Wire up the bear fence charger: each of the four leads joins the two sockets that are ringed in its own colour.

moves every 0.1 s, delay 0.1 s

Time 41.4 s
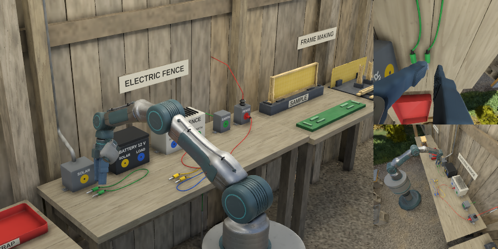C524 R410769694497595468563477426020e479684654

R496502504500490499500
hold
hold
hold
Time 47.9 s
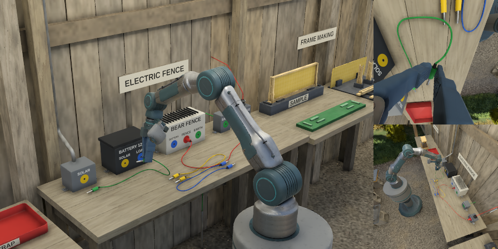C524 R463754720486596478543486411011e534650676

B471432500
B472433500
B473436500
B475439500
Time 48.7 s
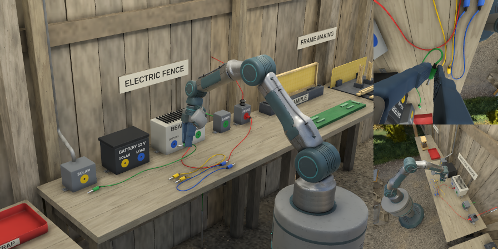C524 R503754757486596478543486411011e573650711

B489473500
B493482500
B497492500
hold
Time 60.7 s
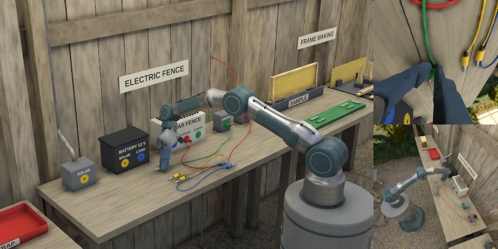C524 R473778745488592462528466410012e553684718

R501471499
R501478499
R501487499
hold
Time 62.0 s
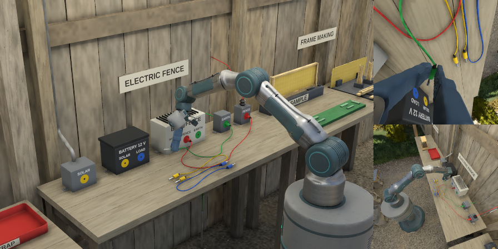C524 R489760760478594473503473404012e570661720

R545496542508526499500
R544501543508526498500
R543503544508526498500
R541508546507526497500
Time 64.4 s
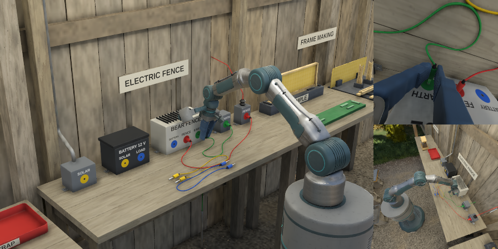C524 R517773812482598510428494431012e579671736

R490498511
R490498511
R489498513
R491498511
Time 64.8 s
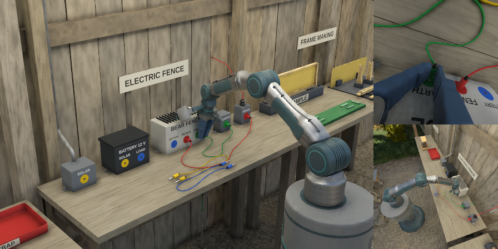C524 R514773815483598510428494431012e577677738

R495498507
hold
hold
R498497503
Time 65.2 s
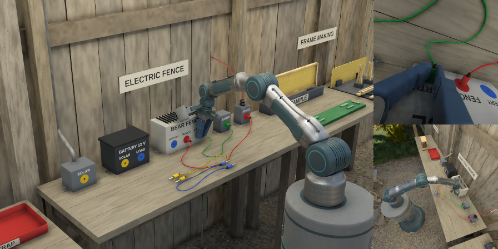C524 R513773816483598509428494431011e577678738

R500497500502500501510
R501497500502500501508
hold
hold
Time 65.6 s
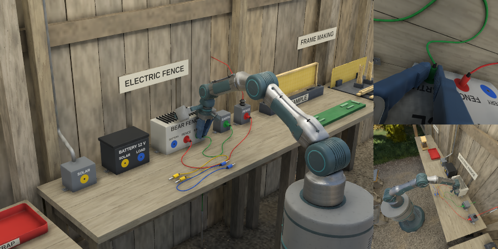C524 R513773816483598510428495431018e577676737

R502496499
R505486496
R506474489500499500500
R500467472499491501500
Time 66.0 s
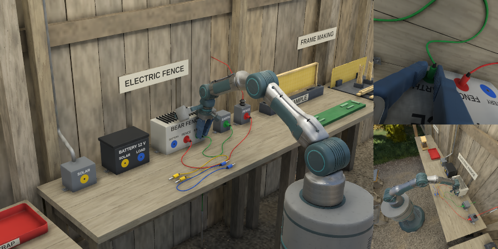C524 R514770815482598511428495431020e579671736

R490470454498481502500
R481480442497473503500
R477488440495469503500
R477494441494467503500
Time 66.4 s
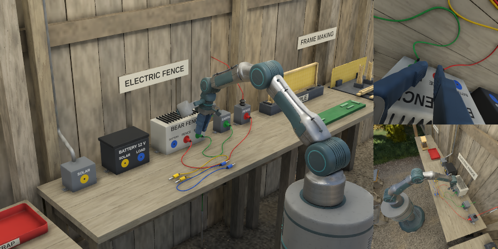C524 R510760797477597503450491414020e579659727

R478497443493466502500
R479499445493466501500
R479501446493466501500
R479503447493467500500
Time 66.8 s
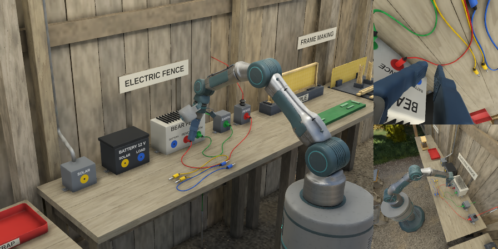C524 R501759775478596484495482402020e574659722

R480504447493467499500
R480506446493467498500
R480508444494467498500
R479511443494468498500
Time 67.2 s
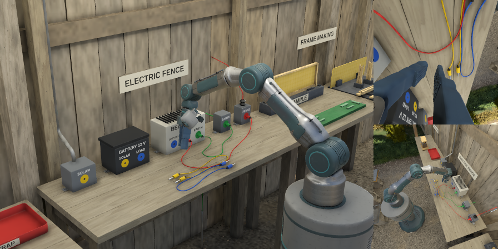C524 R492762754491594467539473412020e564665717

R479514445495471497500
R483517456496478497500
R489515469498486498500
R496508484498494500500
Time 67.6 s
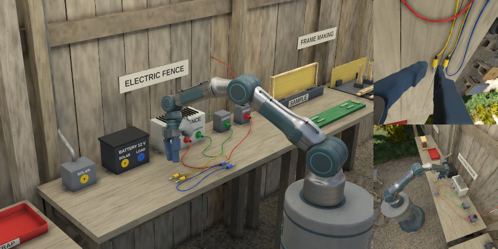C524 R485768734508592462567466434020e554674711

R499502494499498501500
hold
R501499500
hold
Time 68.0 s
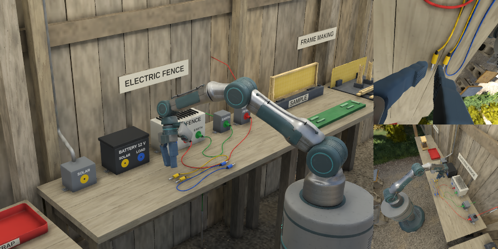C524 R484770731509592461569466437020e553674711

hold
R508505502
R513512503
R514517501500500499500
R509519496
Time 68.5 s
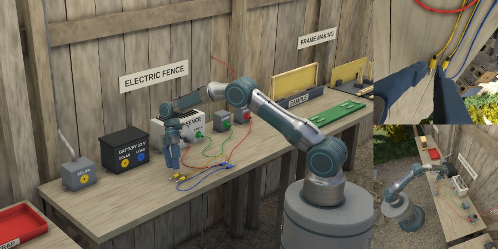C524 R488774732509591461569466436020e554674712

R506518494
R503514494500500500497
R501509496
R500506497501500500494
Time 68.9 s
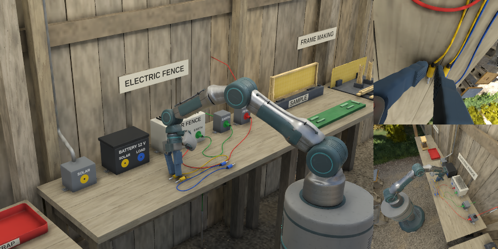C524 R489781731510591461569465437017e553675712

R501503498
R501502498
hold
R501502498499500500500
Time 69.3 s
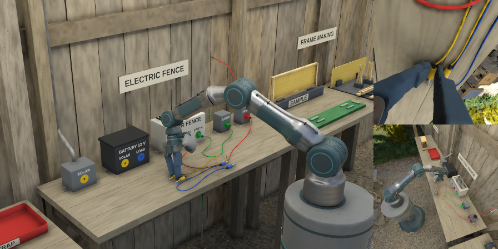C524 R489781731510592462569466436013e553675712

R502502498499500500495
hold
R502501498
R502497498
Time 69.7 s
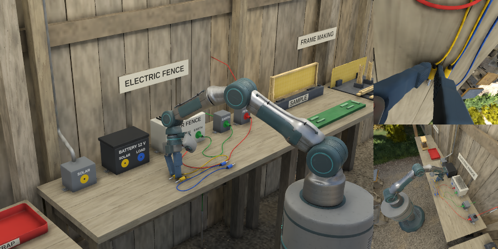C524 R489781731510592461569466436012e553675712

R501491498500500500490
R501479499
R501472499
R501472499
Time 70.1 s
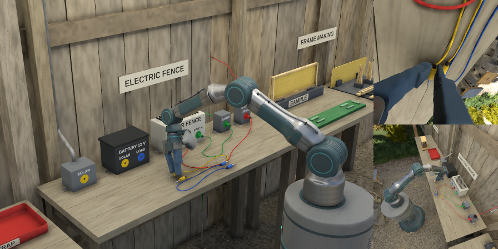C524 R489775730509592461569466436012e555672711

R501478499
R500486499
hold
hold
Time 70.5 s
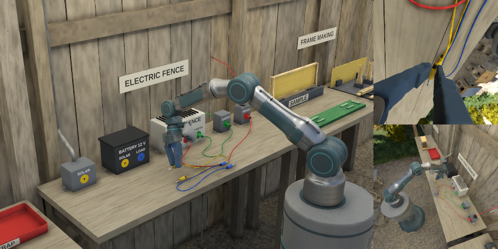C524 R489769730510592461569466436012e556669710

R501499499
hold
B502505500
B506514500
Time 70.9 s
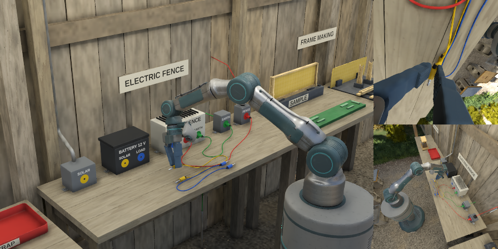C524 R489769730510592461569466437012e556669710

B511526500
B515536500
B519545500
B522553500
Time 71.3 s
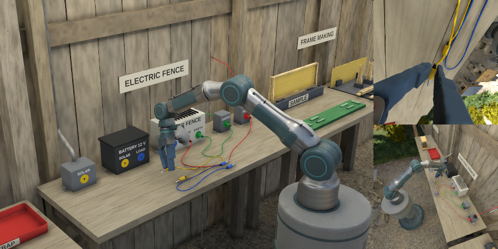C524 R478769720510592461569466437012e545669700

B525559500
B526563500
B527565501
B527566501
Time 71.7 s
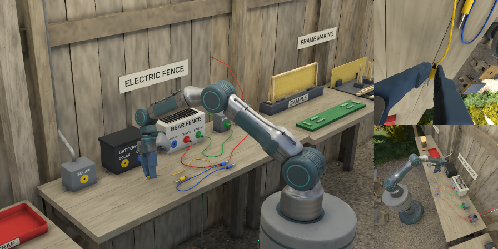C524 R458769702510592461569466437012e525669682

B526564500
B525560500
B523554500
B520546500
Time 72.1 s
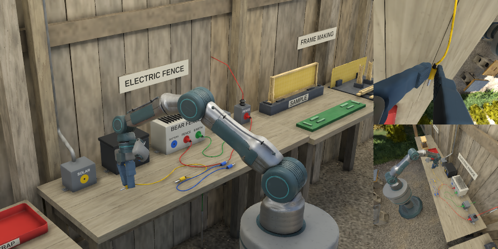C524 R438769684510592461569466436012e505669664

B515537500
B511528501
B507517500
hold
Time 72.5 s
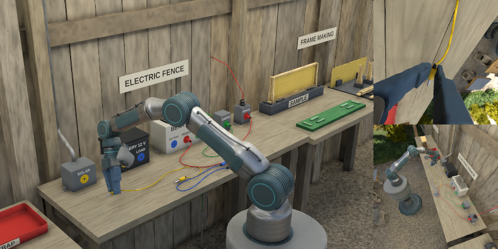C524 R428769675510592462569466436012e495669655

hold
hold
hold
hold
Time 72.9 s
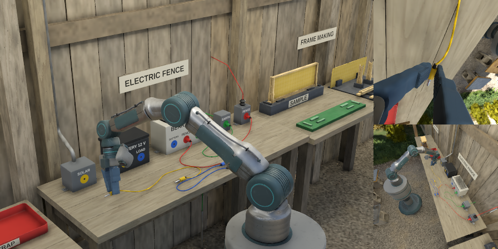C524 R428769675510592461569466437012e495669655

R505494492501507501500
R507489486502515502500
R502484485504524503500
R491485490505529503500
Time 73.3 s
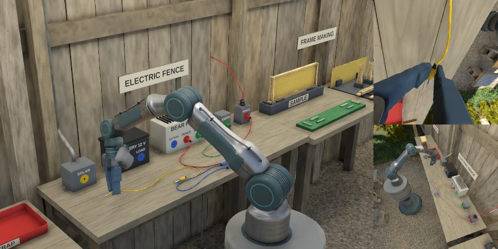C524 R429766671500593463557469424012e500660652

R481491502505532502500
R475498512505533502500
R475503518506534502500
R477504519507534502500
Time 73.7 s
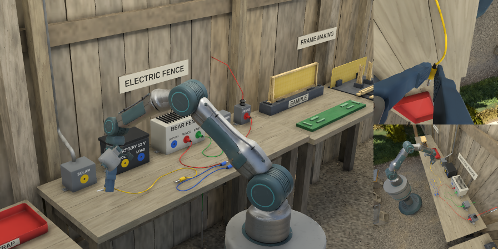C524 R420765675484595474516476404012e502656649

R479504519507533501500
R479505520506533500500
R479507520506534499500
R479508521506534498500
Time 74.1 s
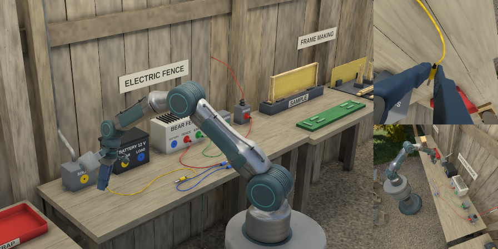C524 R411768683477597492470485406012e499658648

R479508522506533498500
R479509523506531497500
R482508521505525497500
R486507517504518498500
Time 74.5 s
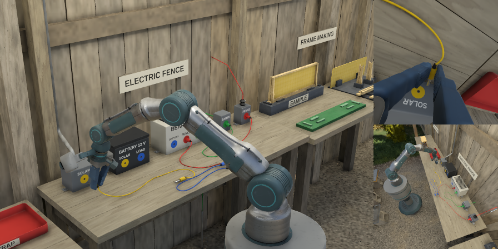C524 R402772692481598508433493426012e492668648

R493503509502510500500
hold
hold
hold
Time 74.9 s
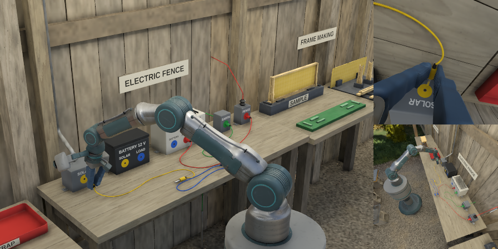C524 R400773694482598511426495432012e490671648

R501499500
hold
R500499500
R500499500
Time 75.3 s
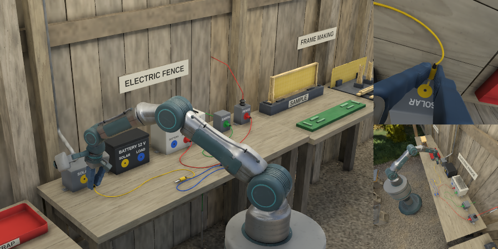C524 R400773694482598511427495432012e490671648

hold
hold
hold
R499498504
R497498508500500499500
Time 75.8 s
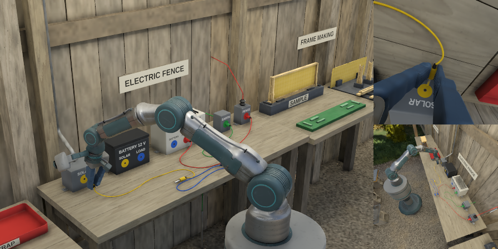C524 R400773695482598511427495432012e490672649

R495499510
R493499509
R493498509
R493498509
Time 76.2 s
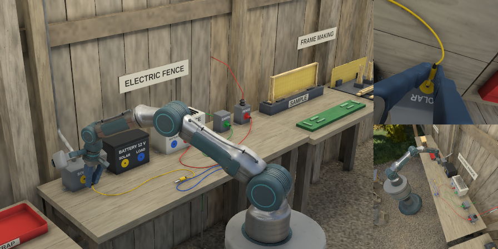C524 R397773699484598511427495432012e488677651

R493499510
R493499510
R492499510
R492499510
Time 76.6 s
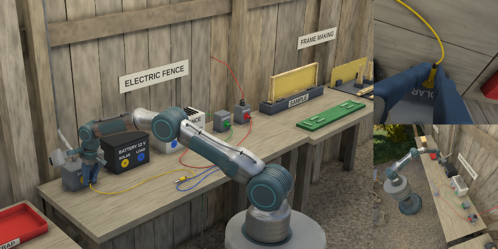C524 R394773702484598511427495432011e486684653

R492499511
R492499512
R494499509
hold
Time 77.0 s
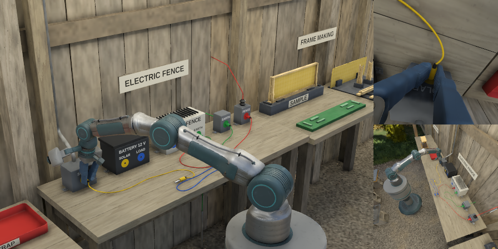C524 R392773704485598510427496432012e484692654

hold
hold
R498499504
R501499501502500502510
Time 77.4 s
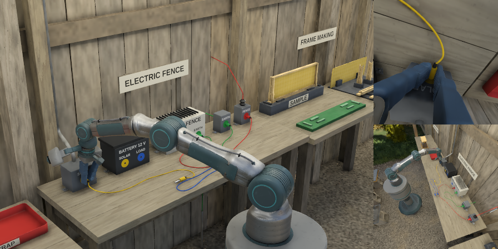C524 R392773704485598510427495432011e484692655

R501499501501500502508
hold
R503499503501500501500
R503497501
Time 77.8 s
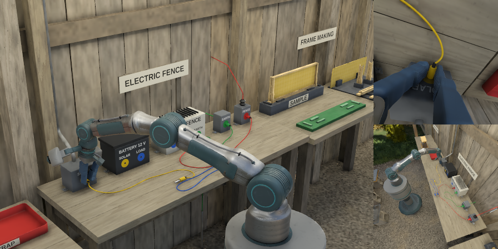C524 R392773704483598510427495432018e485688654

R505488498
R510477494500499500500
R525470496499493501500
R541471501498487502500
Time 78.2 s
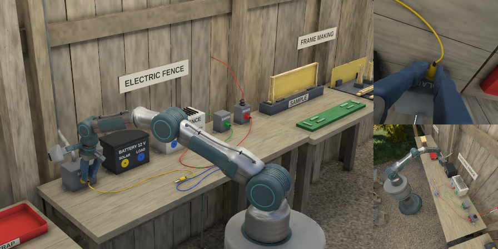C524 R396766703482598510429494429019e489678653

R553478508497481503500
R558486511497477503500
R560493513496474502500
R561495513495472502500
